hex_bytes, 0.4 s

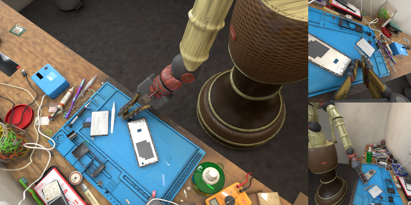R -163 683 291, -72 68 -16, -59 -48 65, 12. Camera 1475, -9 90 43, 99 10 0

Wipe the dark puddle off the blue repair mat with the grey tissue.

7FF83C7D77F97EBB0BB2A
